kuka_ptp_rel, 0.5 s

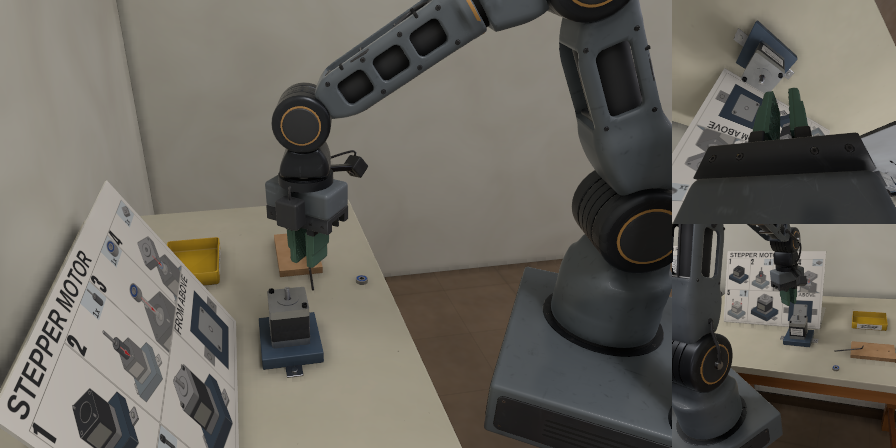R joints -23 16 109 0 56 119, 444 163 176, -1 0 -100, -99 10 1, 15. Torso joints 519. Base. Camera 138 733 560, 37 -80 -47, -91 -42 -1

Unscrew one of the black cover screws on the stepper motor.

PTP_REL {A1 -2.67, A2 3.60, A3 -4.15, A4 -0.41, A5 0.40, A6 7.57}
